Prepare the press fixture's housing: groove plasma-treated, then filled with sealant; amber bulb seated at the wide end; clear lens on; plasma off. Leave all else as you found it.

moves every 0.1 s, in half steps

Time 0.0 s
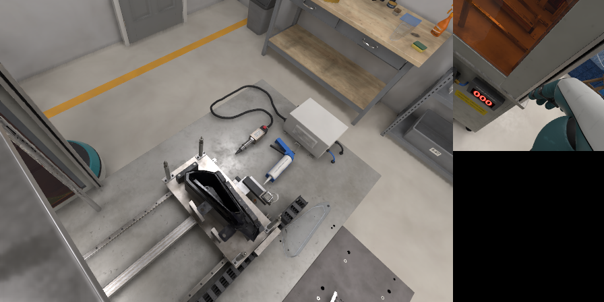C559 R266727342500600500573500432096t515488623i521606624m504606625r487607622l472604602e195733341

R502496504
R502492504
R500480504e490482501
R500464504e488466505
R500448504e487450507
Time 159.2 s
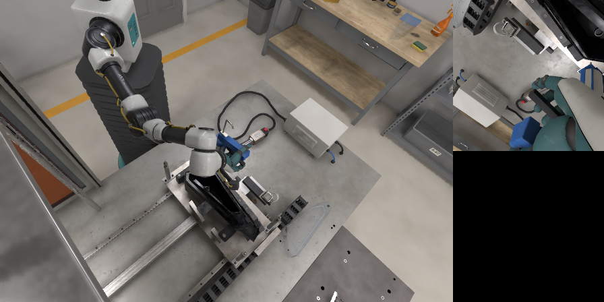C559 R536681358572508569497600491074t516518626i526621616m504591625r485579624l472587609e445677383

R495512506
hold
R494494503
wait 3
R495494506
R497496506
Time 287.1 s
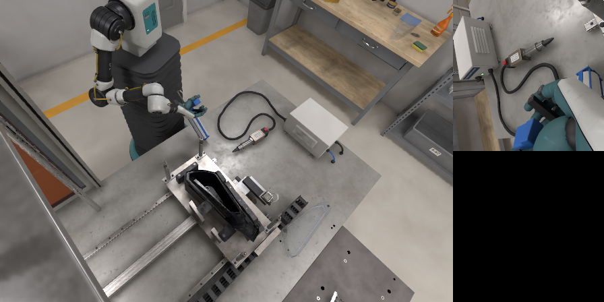C559 R493726450564505577550573454046t515516626i521584626m503571626r483575625l468594608e377731457

hold
hold
R500494504500500502500
hold
hold
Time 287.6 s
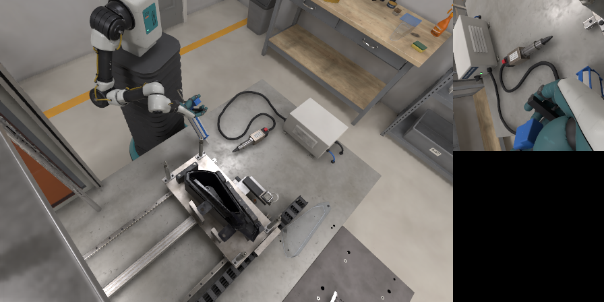C559 R493726450564505577549574455046t515516626i521584626m503571626r483575625l468594608e378731456

Rl503498500
Rl501499500
Rl501498500
Rl502495501
hold
Rl502495501
Rl502495501
hold
Rl503496500
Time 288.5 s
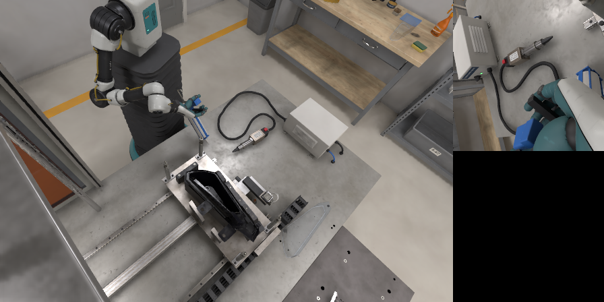C559 R493726450564505577550574455046t515516626i521584626m503571626r483575625l470585609e378731456

hold
Rl504497500
Rl504496500
Rl504494500
Rl504493500
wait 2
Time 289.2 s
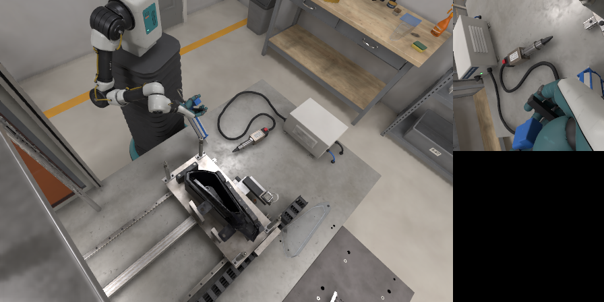C559 R493726450564505577550574455046t516516626i521583626m503570626r483574625l471582609e378731456

R500496504
hold
hold
hold
R509468491500500504500
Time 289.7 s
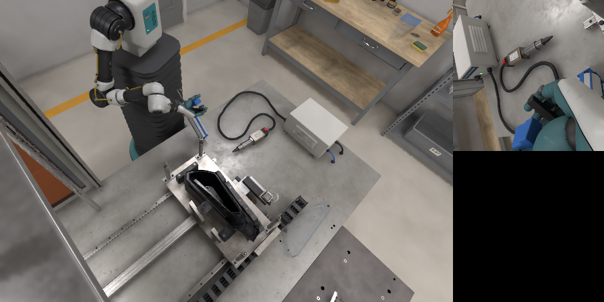C559 R493726450564505577549574455046t516516626i521583626m503570626r483573625l471582609e378731456

R516442475502500504500
R517424449507502511500
R511428427513502517500
R504430408518504524500
R501434398520506526500
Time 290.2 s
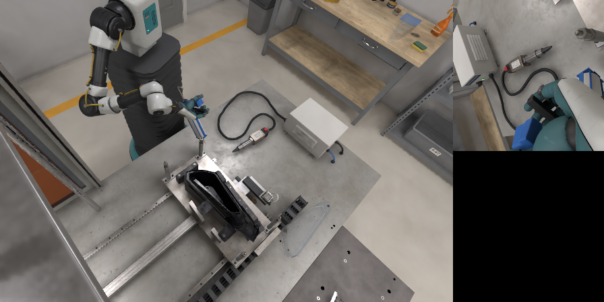C559 R496710434564505576540583461046t516516626i521583626m503570626r484573625l471582609e379717430

R495438395522508528500
R492438393522512528500
R490442393522514526500
R488446390520514524500
R486448388520516522500
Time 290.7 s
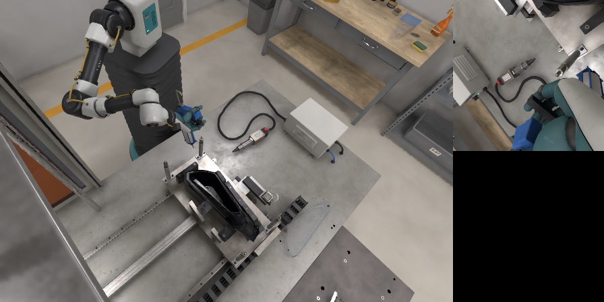C559 R494699410570505571521594473046t516516626i521583626m503570626r484574625l472582609e380693409

R484450390518518518500
R484452390519520514500
R484452390517520510500
R482452390517524508500
R480454392517526508500
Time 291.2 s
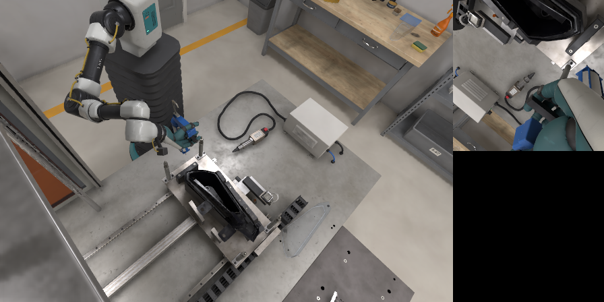C559 R490687379582502558509598485046t515516626i521583626m504570626r484574625l472582609e386686404

R477454394517530508500l501499501
R475454393518534506500l500498501
R473454395520536506500l500496501
R471456395522536506500l501493501
R469454397522538506500t502514499l502491501
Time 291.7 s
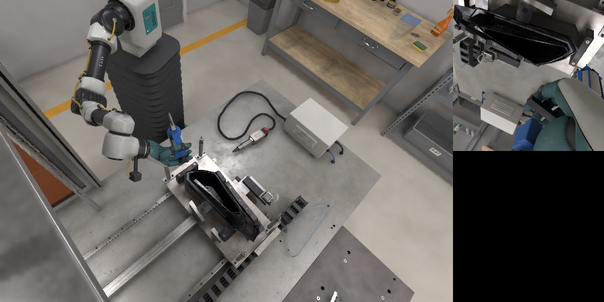C559 R485677352594498534503600498046t514516626i521583626m504570626r484574625l471583609e393681402

R469456399522538504500l503490501
R467456401522540502500
R467458403520542502500
R466458405518542502500
R470460411518540502500
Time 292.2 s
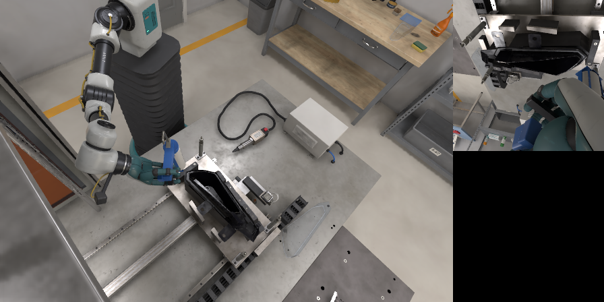C559 R478670328600496504504599509046t515515626i521583626m504570626r484574625l472582609e405672399

R481472446514528501500
R491484483
hold
hold
R497494510506500501500
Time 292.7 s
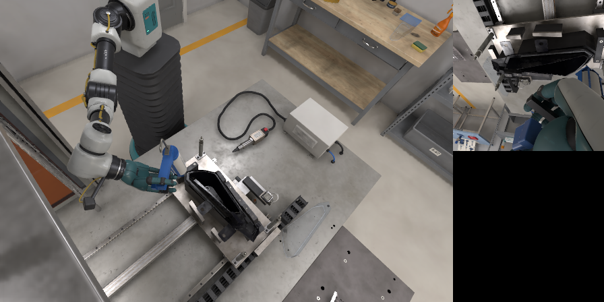C559 R476667319600496492505599513046t515515626i521583626m504570626r484574625l472582610e410666398

hold
hold
R499494512506502501500
hold
R495492512506500499500
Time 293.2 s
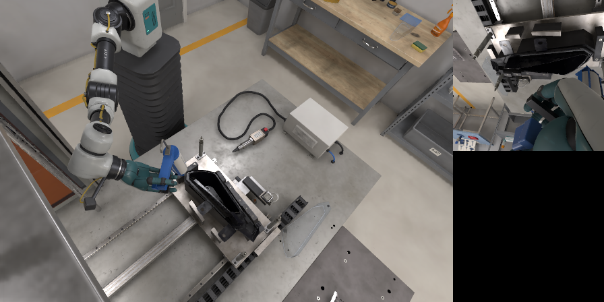C559 R476667319600496492505599514046t516515626i521583626m504570626r484574625l472582610e411665398

R495494510506500499500
hold
hold
B499498503
B498494512
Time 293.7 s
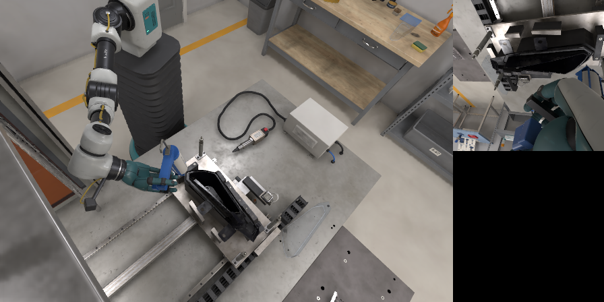C559 R477667319600496493505599515046t515515626i521583626m504570626r484574625l472582610e411665398

B496487524
B493479537
B491472549
B490468558
B490464564
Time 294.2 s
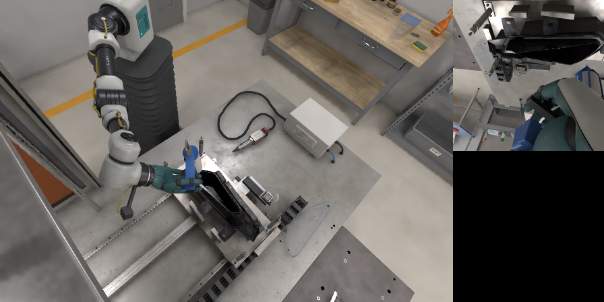C559 R498667321600496509503599516046t515515626i521583626m504570626r484574625l472582609e421664390

B489462568
R501492512 B489461570
B489463568
B489464564
B490468557
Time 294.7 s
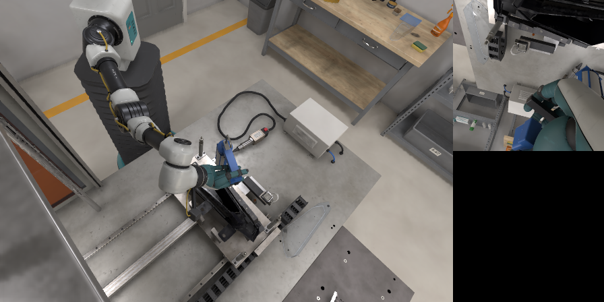C559 R529667330595496530499599516046t515515626i521583626m504570626r484574625l472582610e439665379

B492474548
B494480536
B496487524
B498494511
hold
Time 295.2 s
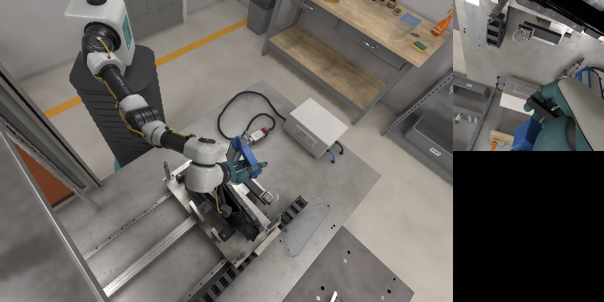C559 R544667337591496541497599516046t515515626i521583626m504570626r484574625l472582610e448665376

hold
hold
hold
hold
hold
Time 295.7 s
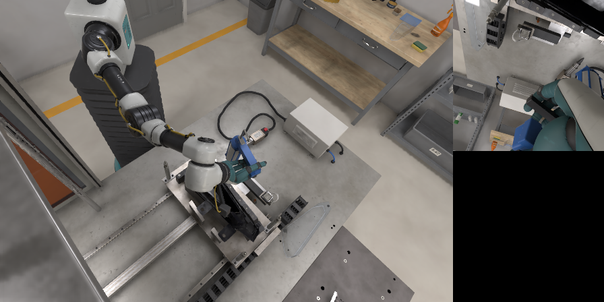C559 R543667337591496541498599516046t515515626i521583626m504570626r484574625l472582610e448665376

hold
hold
hold
hold
R472496475505512507500
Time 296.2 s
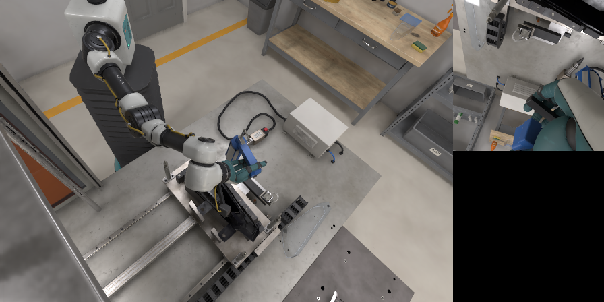C559 R543667337591496541498599516046t515515626i521583626m504570626r484574625l472582610e448665376

R449502443507522511500
R429508419509530515500
R427512421509530513500
R429510423509530513500
R430508427509530513500
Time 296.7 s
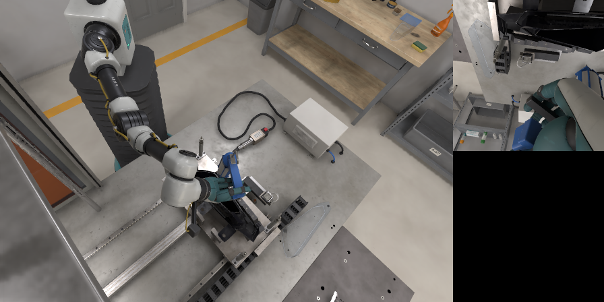C559 R531670318598502520494598520046t515515626i521583626m504570626r484574625l472582610e440665370

R428506431509530511500
R426506433509530511500
R420504433507530511500
R418500434509530509500
R415498438507530509500
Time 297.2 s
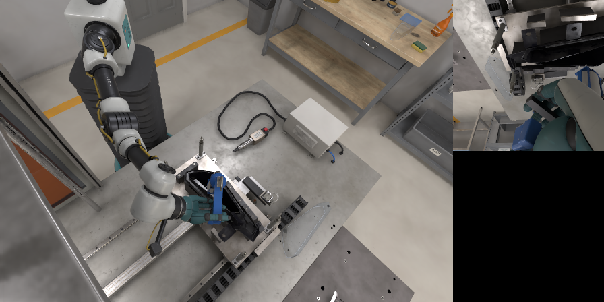C559 R513673296599510494492596526046t515515626i521583626m504570626r484574625l472582610e432662366

R419496444507528507500
R443496469506520505500
R470496495
R491496513
hold
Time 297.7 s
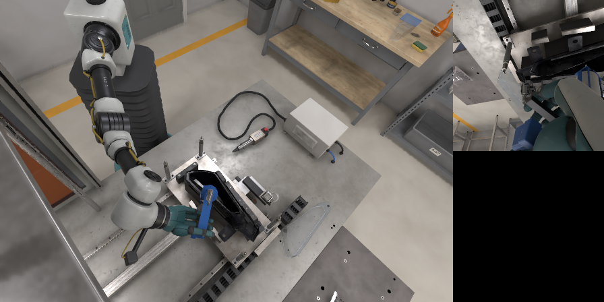C559 R504673288598512484493596527046t515515626i521583626m504570626r484574625l472582610e428660364

R495494516506500501500
hold
R493496515506500499500
R490496517
hold
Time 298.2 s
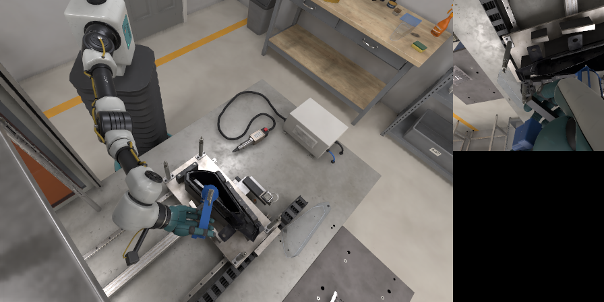C559 R505673288598512484493596528046t516515626i521583626m504570626r484574625l472582610e429659364

hold
hold
Ri500507500m500510501l501499499
Ri500514499m500511501l502499499
Ri501514499m501511501
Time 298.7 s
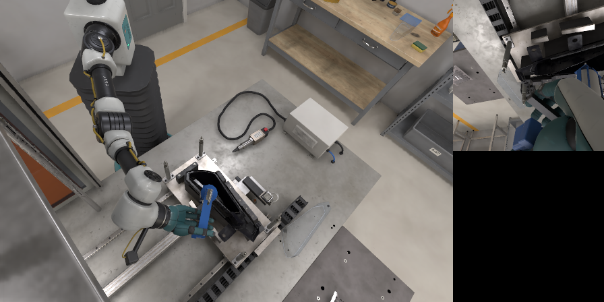C559 R505673288598512484493596528056t515516626i521594626m504579627r484578625l472586608e428660364

Rt501513499i501514497m501511500r501489499l503493500
Ri501513496m500510499r501487499l503490501
Rt501512500i501513496l502491501
Rl501492502
Rt501514500m499500500l500493502
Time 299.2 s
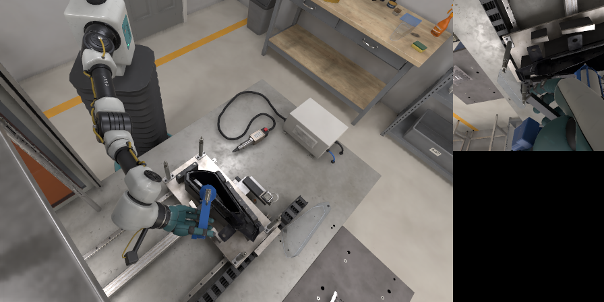C559 R505673288598512484493596528072t515514626i523612621m504590626r484578625l472585608e428660364

hold
hold
R500510500502512500500
R509526487498524502500
R516538479496532502500
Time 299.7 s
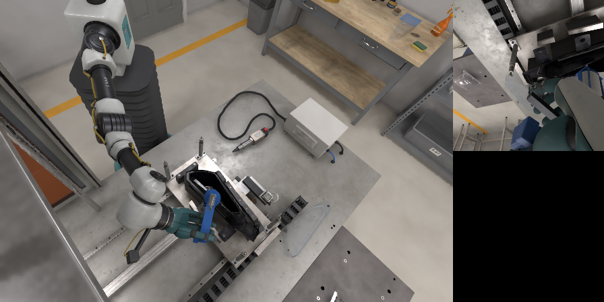C559 R507677285596512474495597526071t516515627i523612621m503590627r483578625l471585609e428662364

R516536479496532502500
R513532487498524500500
R514528497498516498500
R514526505500508498500
R511524509500506498500
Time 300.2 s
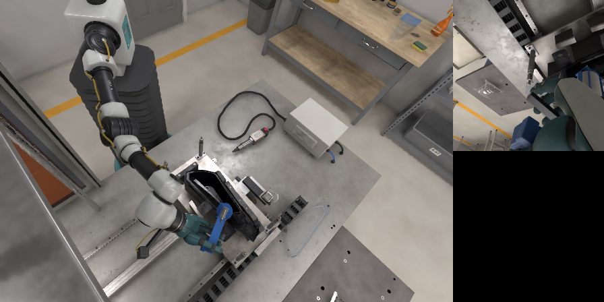C559 R512686279591510460498598521071t516515627i523612621m503590627r483578625l471585609e430668366

R503512510
R497502512
hold
hold
R489492511504500496500
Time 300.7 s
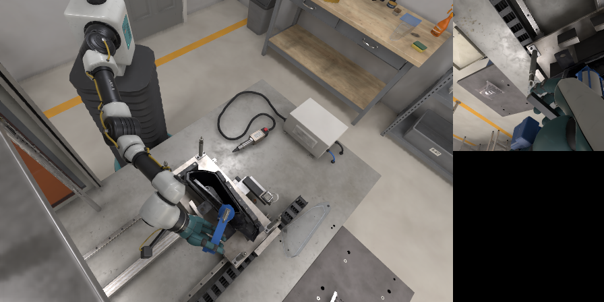C559 R513687279591509459499598520071t516515627i523612621m503590627r483578625l471585609e432669367

hold
R493494511
R501498516
R506502519504500498500
R510504519502500498500
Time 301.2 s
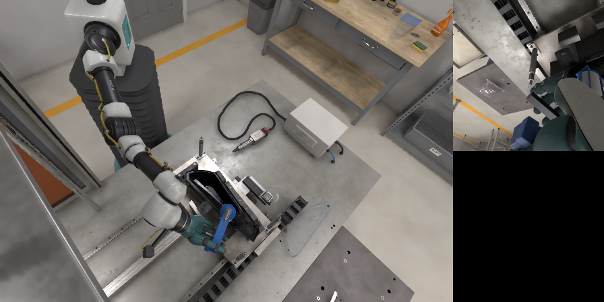C559 R515688280591508459500598519071t516515627i523612621m503590627r483578625l471585609e432669367

R507502517
hold
hold
hold
hold
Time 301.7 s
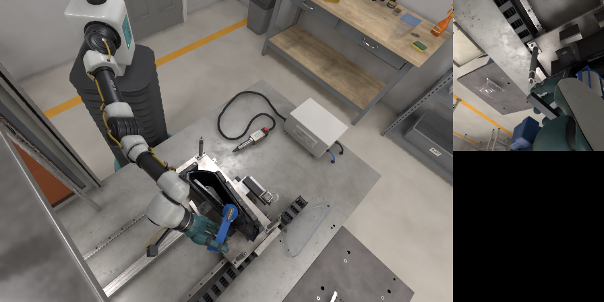C559 R517689280591508459500598519071t516515627i523612621m503590627r483578625l471585609e434670368

hold
Ri498487504m501487499l503493500
Ri499487504m500491501l504491501
Ri501486504m499491501l505489501
Ri503486502m499491500
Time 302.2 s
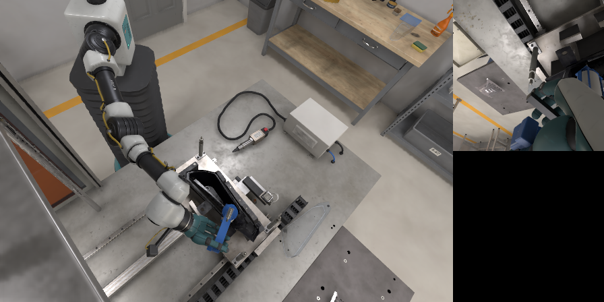C559 R517689280591508459500598519060t516515627i522599625m503580627r484578625l472585609e434670368

Ri502486502m499490500l504489501
Rt500515500i502486501m500489499l503489501
Ri501486500m501489498r500490499l502488501
Rt501518499i500486499m501490497r500492499l501488501
Ri499488500m501492498l500489501
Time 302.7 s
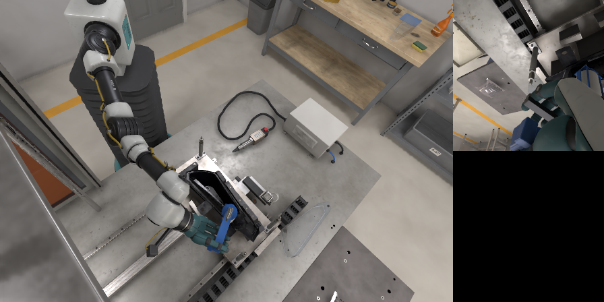C559 R517689280591508459500598519048t516513627i525581626m503571626r484574625l472582609e434670368

hold
hold
hold
hold
hold
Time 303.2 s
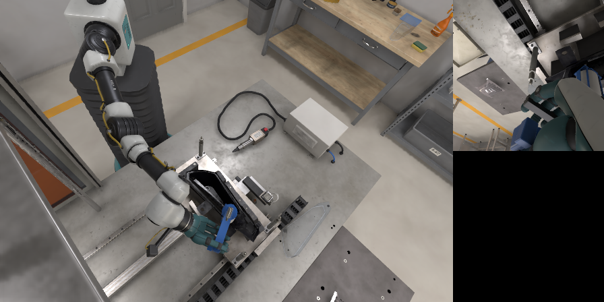C559 R517689280591508459500598519047t515513627i525580627m503570626r484573625l472581609e434670368

Ri501510500m500510501l502501499
Ri501514499m500511501l503501499
Ri502514499m501511501r500493499l504500499
Rt502515499i502514497m501511500r500488499l504495500
Rt501513499i503513496m500510499l503491501
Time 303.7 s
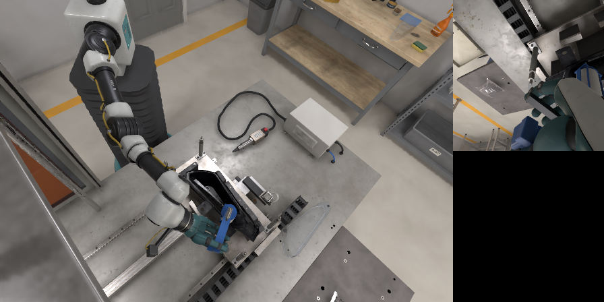C559 R517689280591508459500598519061t515515627i527598625m504584628r484579625l473587608e434670368

Ri502513496m499508499l501491502
Rm499502499r501486498l500491502
Rl499490502
hold
hold
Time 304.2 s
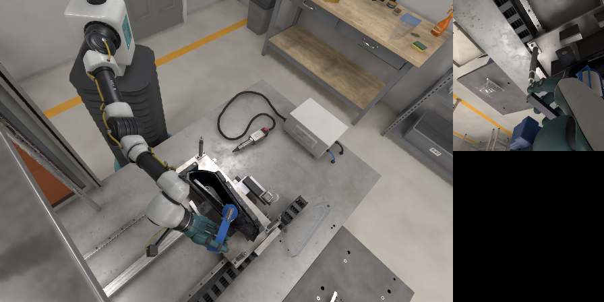C559 R517689280591508459500598519071t516515627i529611621m503590626r484578625l471585609e434670368

hold
R500486520500498504500
R510480527493496505500
R510480527495496506500
R500488518500498502500
R493492511
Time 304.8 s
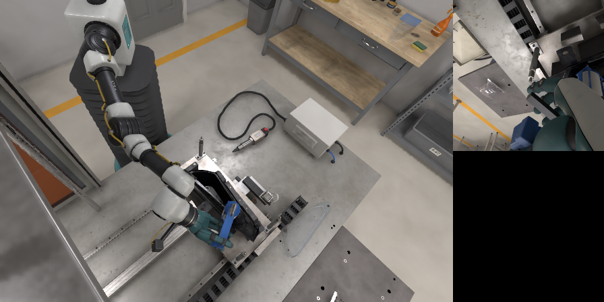C559 R519687283591509461496599514071t517515627i529611621m503590626r483578625l471585609e435671369

hold
hold
hold
R491492511i493495502m501493499l503496500
Ri493487504m501489500l505493500
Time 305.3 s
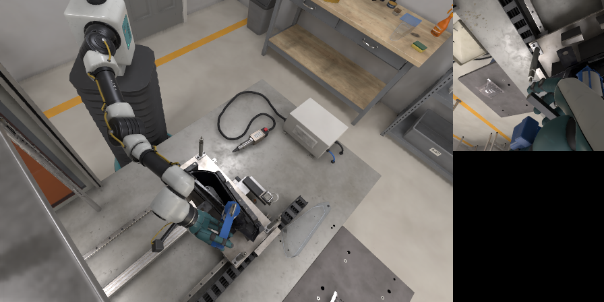C559 R519687283592509461496599513071t517515627i528611621m503589626r483578625l471585609e435671369

Ri496487504m499491501l506490500
Ri501486503m499492501l506489500
Ri502486502m500491500l504489501
Ri502486502m500490500l503490501
Rt501515499i501486500m500490499r500490499l500490501
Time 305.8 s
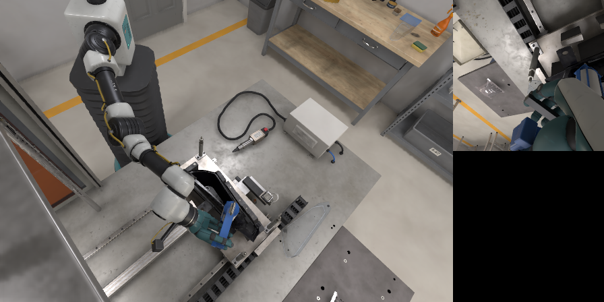C559 R519687283592509461496599513054t516513627i524589627m503575627r485575625l473584608e434671368

Rt502516499i501486500m500490499r500492499l499490502
Ri500486500m500489498l498490502
Ri499487499m501488497r499494499l498491502
hold
hold
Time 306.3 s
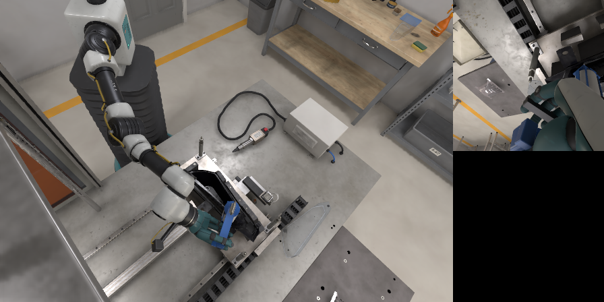C559 R519687283592509461496599513047t515512627i525578627m503568627r484572624l472581610e434671368

hold
Ri501508500m500507500l502501499
Ri500507501m500510501l503503498
Ri501514499m500511501l503504498
Rt502514499i502514498m500512501r500491499l504500499
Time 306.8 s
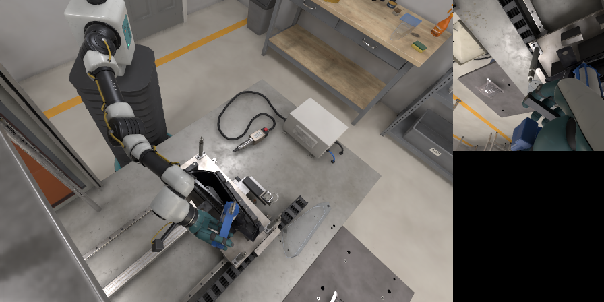C559 R519687283592509461496599514054t515514627i525588627m503577627r484576624l472586608e434671368

Rt502513500i503513498m500512501r500489499l504495500
Rt501511500i504513497m500511500r501487498l504489501
Ri503513496m500505499l502489502
Ri501511496m500500499l500490502
Rt500513500l498490502
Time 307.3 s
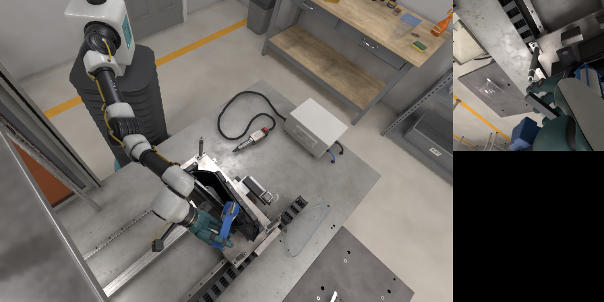C559 R519687283592509461496599514073t516513627i530610622m503591627r484578624l472585608e434671368

hold
hold
hold
R495492508502504498500
R501490506502506498500
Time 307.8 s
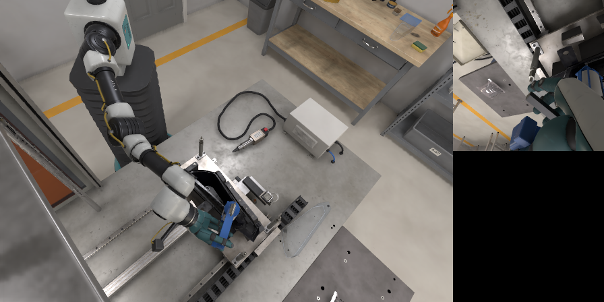C559 R519687283591509460496599513074t517513627i529614620m503590627r483577624l470585609e434671368

hold
hold
hold
hold
hold
